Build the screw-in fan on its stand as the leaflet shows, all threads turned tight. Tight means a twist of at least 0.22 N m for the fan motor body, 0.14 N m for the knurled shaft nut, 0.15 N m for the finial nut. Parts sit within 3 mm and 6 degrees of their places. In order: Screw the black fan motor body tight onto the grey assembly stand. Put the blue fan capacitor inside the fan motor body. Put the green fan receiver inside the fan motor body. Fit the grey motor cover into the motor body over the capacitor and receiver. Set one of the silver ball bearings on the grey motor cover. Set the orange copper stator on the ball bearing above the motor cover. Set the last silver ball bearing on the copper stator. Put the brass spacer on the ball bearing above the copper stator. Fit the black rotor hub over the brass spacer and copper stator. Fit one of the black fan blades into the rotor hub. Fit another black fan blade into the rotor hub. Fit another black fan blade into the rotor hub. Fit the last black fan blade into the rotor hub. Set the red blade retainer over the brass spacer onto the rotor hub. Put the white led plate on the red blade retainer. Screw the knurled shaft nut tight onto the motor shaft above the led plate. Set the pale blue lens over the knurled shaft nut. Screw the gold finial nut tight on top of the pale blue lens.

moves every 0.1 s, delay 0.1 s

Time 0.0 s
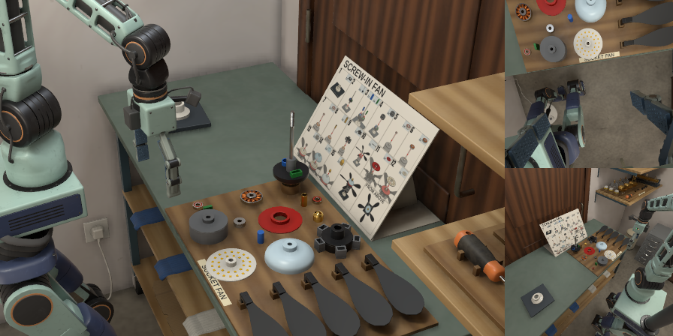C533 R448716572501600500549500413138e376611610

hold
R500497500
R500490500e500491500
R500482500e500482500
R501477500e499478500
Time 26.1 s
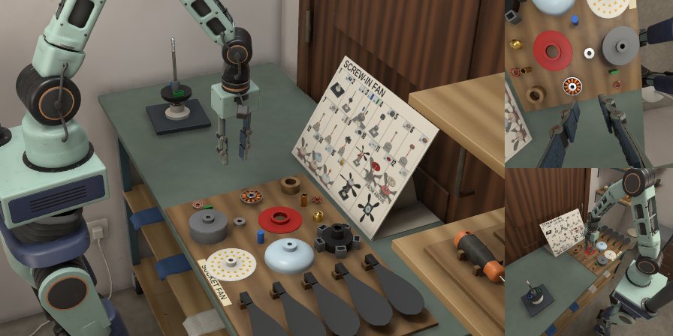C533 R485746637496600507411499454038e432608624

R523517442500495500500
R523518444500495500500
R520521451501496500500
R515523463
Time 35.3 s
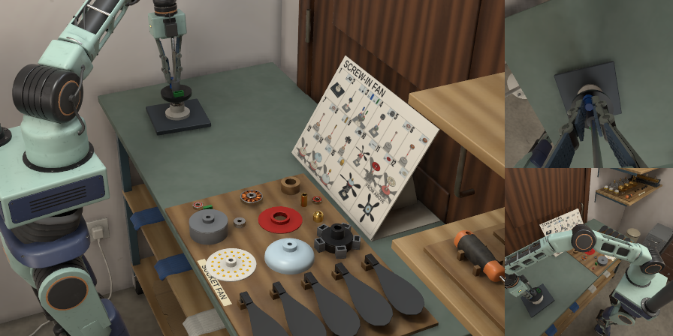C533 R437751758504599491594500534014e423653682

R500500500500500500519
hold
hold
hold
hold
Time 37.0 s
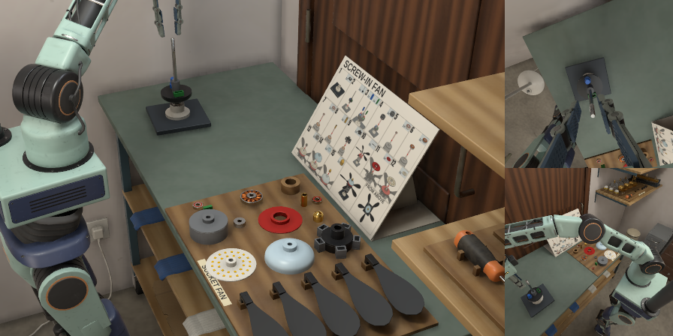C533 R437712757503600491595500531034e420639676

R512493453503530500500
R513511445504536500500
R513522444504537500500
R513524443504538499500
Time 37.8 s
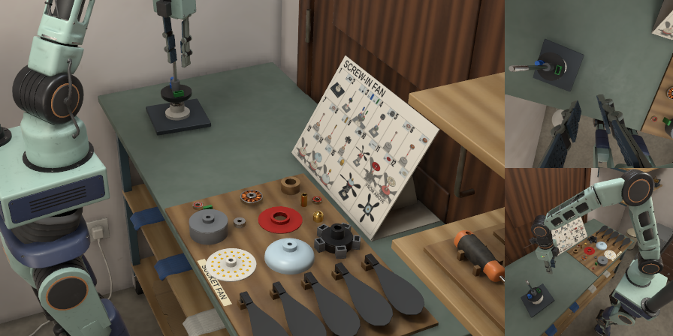C533 R447719714502600503577500437034e417607640

R513524443502538497500
R513524444501538496500
R513525444500538496500
R512524444500538495500
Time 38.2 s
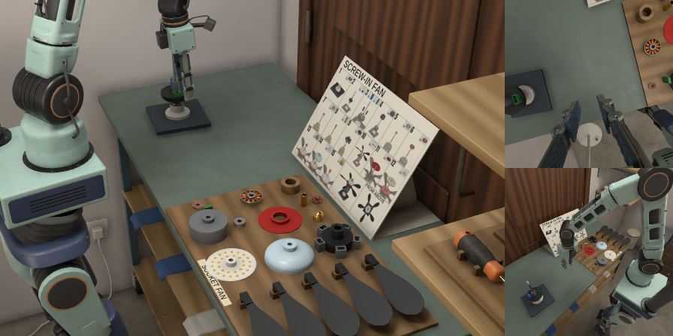C533 R453730689509600503530501404034e411602631

R513524444499537495500
R513524444498537496500
R513524445498537496500
R513524445497538495500
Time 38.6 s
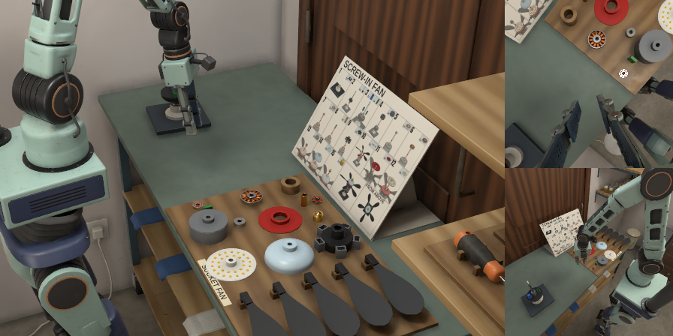C533 R459740664515599496473500404034e410601630

R512523445497537496500
R513524444496538496500
R512525451496533497500
R509528461497526498500
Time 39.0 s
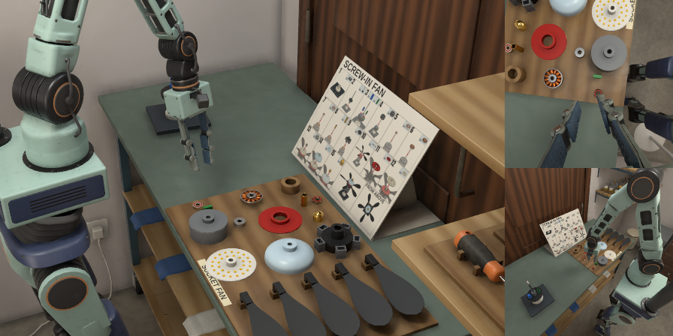C533 R465751640515598484425500434034e416605636

R505525477498516498500
R502521491
R500513500
hold
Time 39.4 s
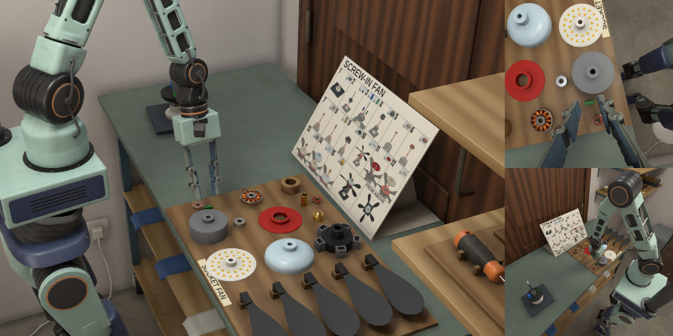C533 R467762628511597477410500456034e426613645

hold
hold
R501508501500501500500
R501516501
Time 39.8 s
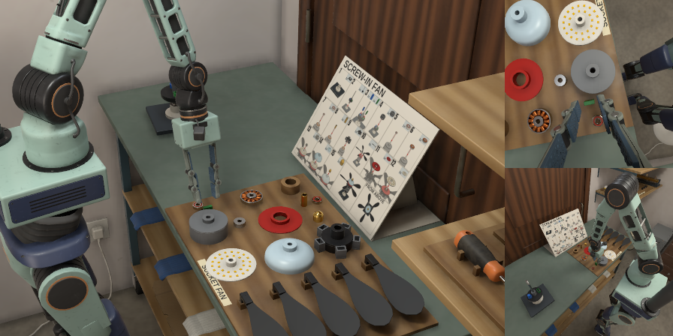C533 R467763628512597477410501456034e426614646

R500520501500502500500
R500518500500502500500
R500511500
hold
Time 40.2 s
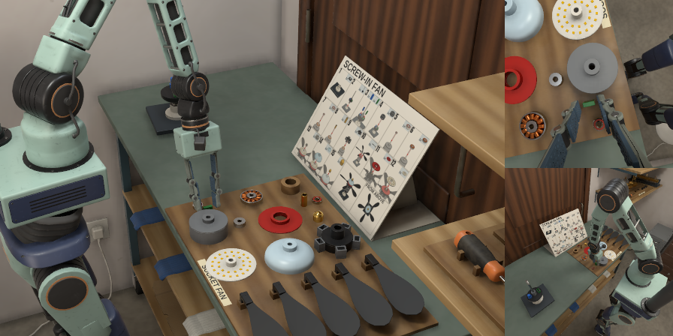C533 R467771628511597477409500458034e432620651

hold
hold
R500500500500500500466
hold
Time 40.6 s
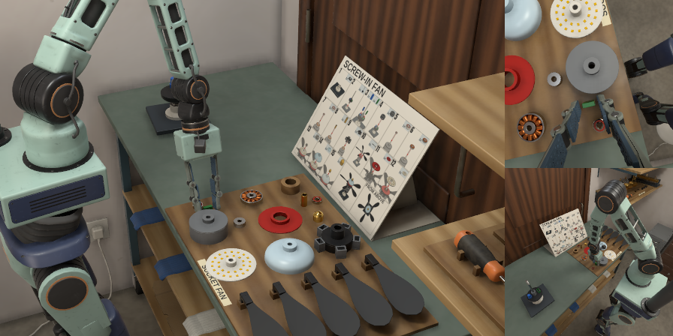C533 R467772629511597477409500459034e432620651

hold
hold
hold
hold
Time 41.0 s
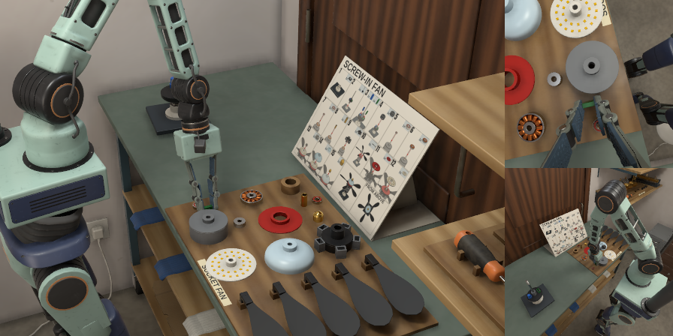C533 R467772629511597477409500459021e432620651

hold
hold
R500492500
R499483503500498500500
R496479516500487500500
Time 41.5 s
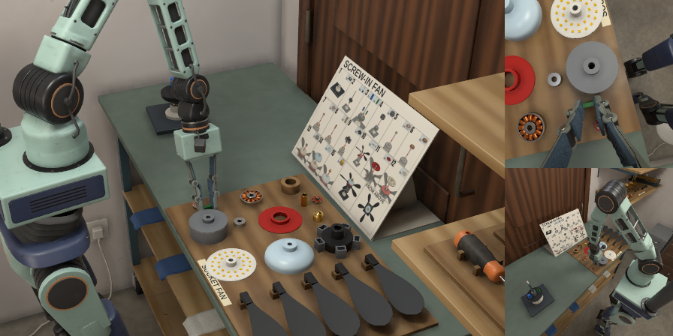C533 R467771629511597477409500459021e431619650

R493480532500475501500
R491481547499464500500
R489483557499457500500
R488484561500454500500e476488493
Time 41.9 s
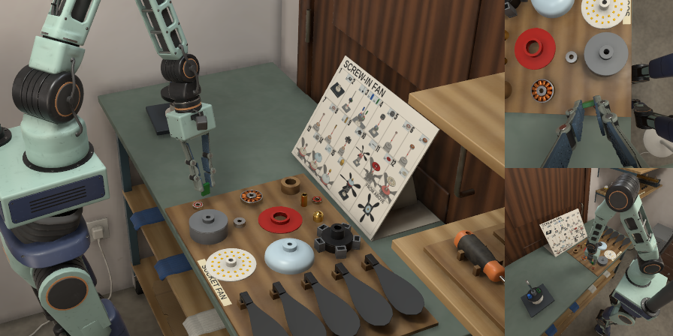C533 R465762642518597482429500430021e419612649

R488484562501453500500
R488484561501453501500
R487484561500453501500
R488484560500453500500
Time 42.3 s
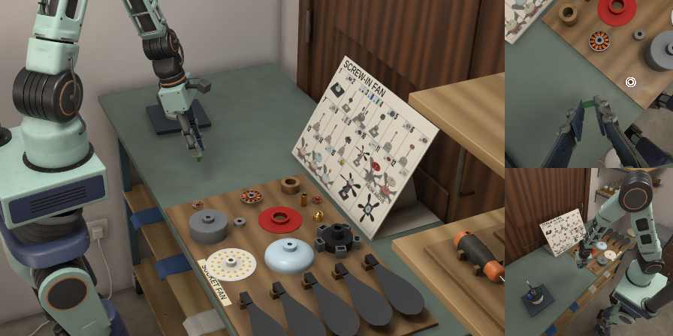C533 R459754669526597498492500400021e411608645

R488483561501453500500
R487484560501454501500
R487484561501453501500
R487485560501453501500
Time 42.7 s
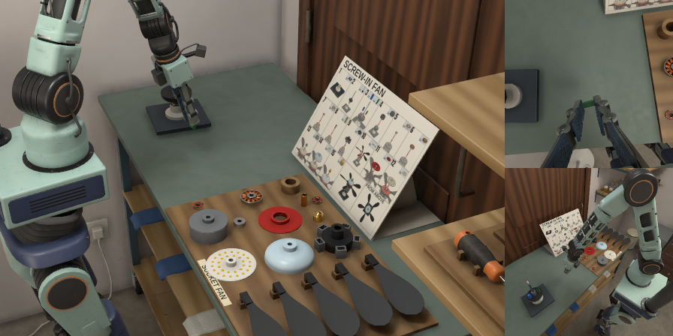C533 R453747696522596515560499420021e416607640

R486485561500453501500e544517496
R486485561500453501500e547524501
R487485560501453502500
R487488556501457502500
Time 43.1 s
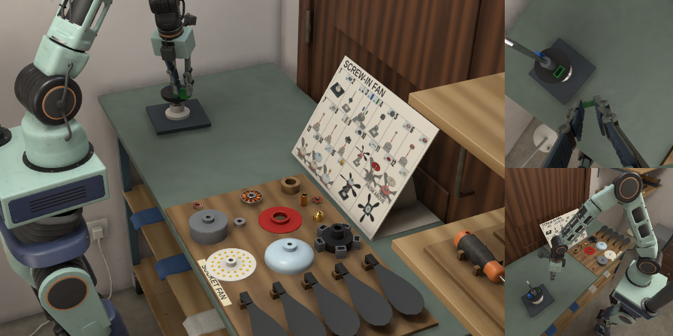C533 R447740722506597525598499478021e433614640

R489494548501463501500
R493509530501476500500
R497522513502489500500
R499523503
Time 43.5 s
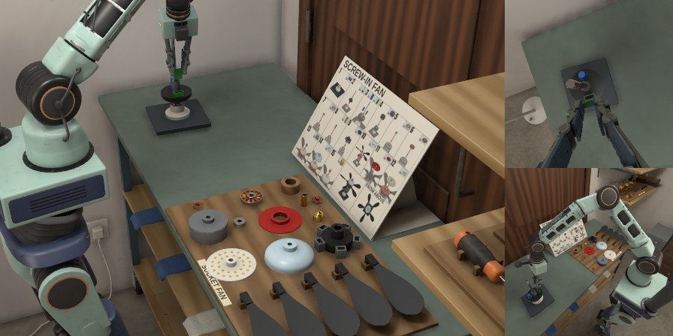C533 R443738742491597524595501531021e446629647

R499519500
R499510500500500500500
R500503500
hold
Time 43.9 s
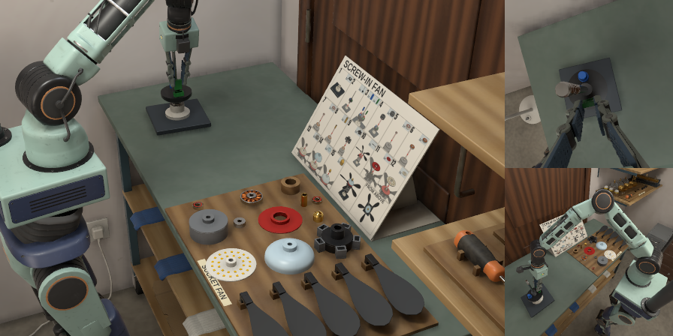C533 R442746743490596526594501534021e448633650

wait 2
R500501500
R500503500
R500505500
R500505500
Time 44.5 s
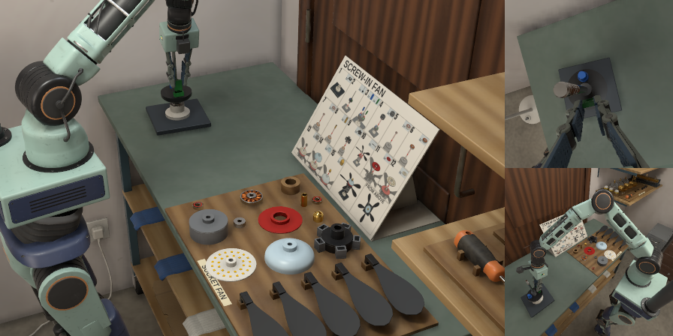C533 R443746743490596526594501534021e448633650

R500505500
R500506500
R500507500
R500500500
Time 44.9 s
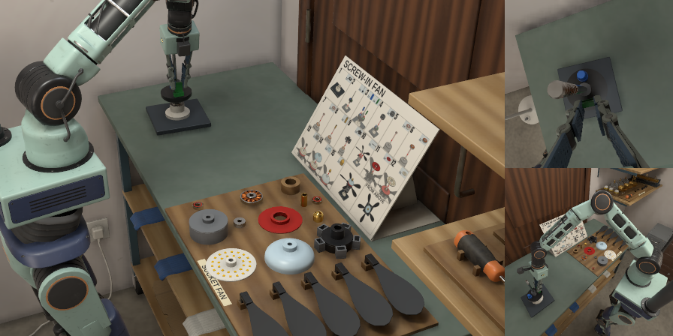C533 R443748743490596526594500534021e448634651

hold
hold
hold
hold
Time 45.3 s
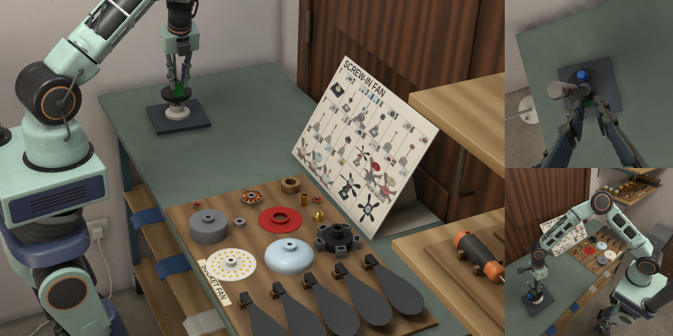C533 R443748743490596525594501534021e448634651

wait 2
R500501500
hold
R499501500
hold
R499501499
hold
R501501499
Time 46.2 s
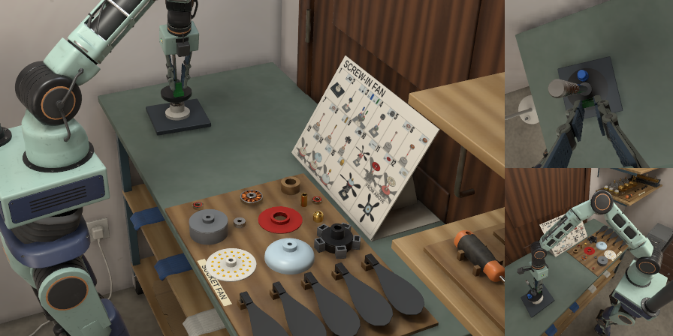C533 R442748743490596526594500534021e448634651

R501500499
R502500500
hold
R501500501
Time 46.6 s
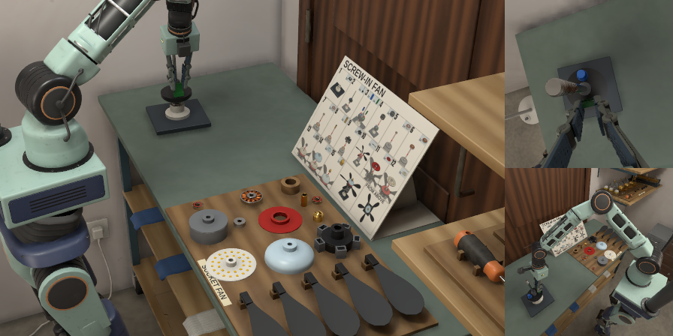C533 R443748743490596526594501534021e448634651

R501500502
R500500502
R499500502
R498500500
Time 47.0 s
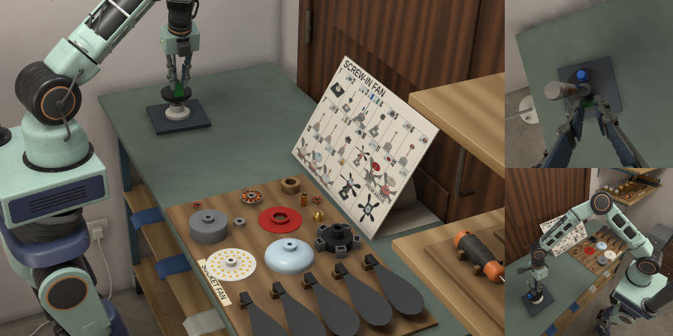C533 R443748743490596525594501534021e448634651

hold
R500501500
R501502500
R501504500
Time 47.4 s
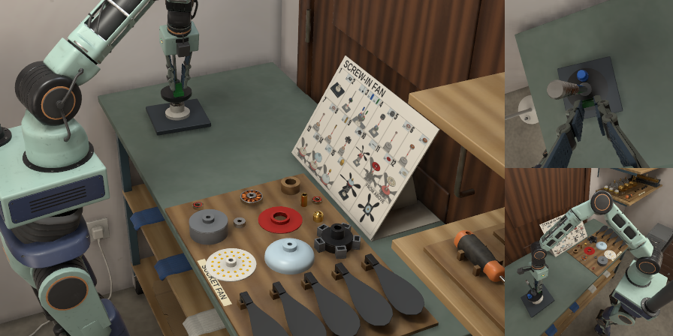C533 R443748743490596525594500534021e448634651

R500506500
R500506500
R500505500
hold
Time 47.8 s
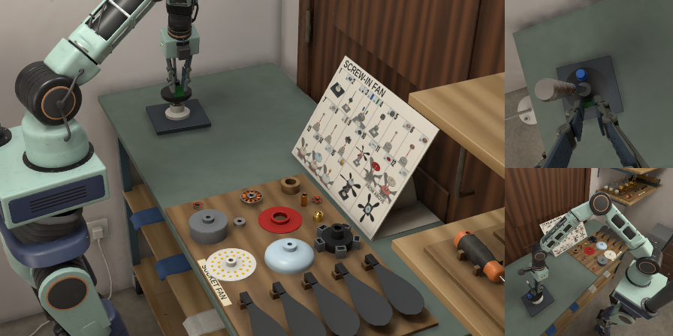C533 R443751743490596526594501534021e449635652

hold
R500500500
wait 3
R500500500500500500540
R500500500500500500540
R500500500500500500540
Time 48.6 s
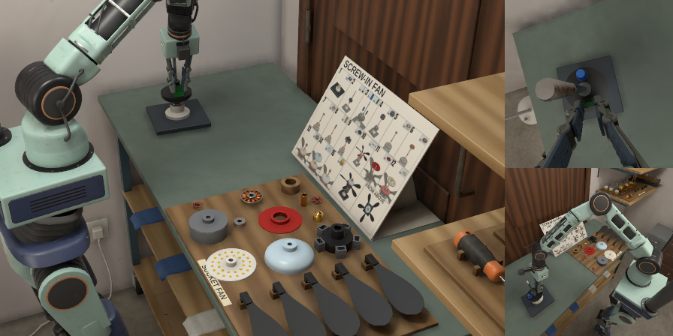C533 R442751743490596525594501534021e448635652

R500500501500500500540
R500500501500500500540
R500500500500500500540
R500500500500500500540
